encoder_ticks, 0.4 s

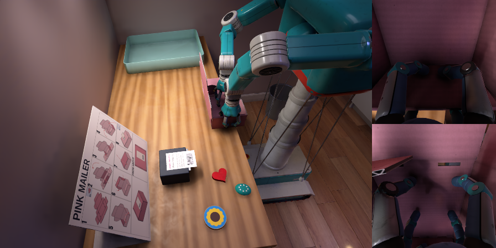R joints 51 29 -74 97 57 -77 -58, 369 -77 18, 0 10 -100, -70 71 7, 80, tips 0 -47 123, 47 0 123, 0 47 123, -47 0 123. L joints 96 18 -128 94 -87 36 -43, 381 91 28, 0 2 -100, -70 -71 -1, 20, tips 0 18 116, 20 0 117, 0 -16 118, -16 0 118. Torso joints 491. Base. Camera 605 751 795, -2 -66 -75, -99 9 -6
2631,2376,1203,3155,2701,1168,1392,80,0,-47,123,47,0,123,0,47,123,-47,0,123,3143,2253,596,3123,1061,2460,1554,20,0,18,116,20,0,117,0,-16,118,-16,0,118,491,0,0,2048

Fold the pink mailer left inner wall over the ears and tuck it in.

2614,2381,1198,3151,2683,1201,1384,80,0,-46,124,45,0,124,0,47,123,-47,0,124,3144,2257,599,3127,1062,2457,1553,0,0,8,112,-3,0,105,0,11,98,12,0,98,491,0,0,2048
